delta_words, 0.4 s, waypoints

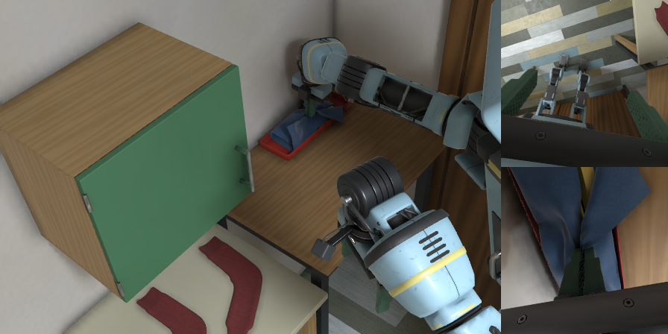R 78 1204 1486, -6 100 7, 75 10 -65, 3. L 114 853 619, 1 100 0, -34 0 94, 110. Base. Camera 1266, -6 69 72, 100 8 0

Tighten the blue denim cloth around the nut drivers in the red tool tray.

R left 3 down 4 away 2 tipleft 1 close 3 L right 0 B500500500
